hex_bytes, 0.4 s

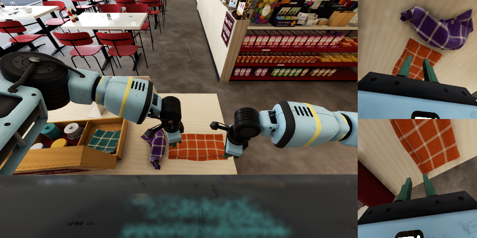R 200 521 235, -1 100 0, 31 0 95, 30. L -27 521 286, 0 100 1, -26 -1 96, 30. Base. Head 0 52. Camera 623, 0 78 62, 100 0 0

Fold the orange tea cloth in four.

8D57CC83D7B482CAF5BA56D78AE84680D8104DDB9D800800800800800
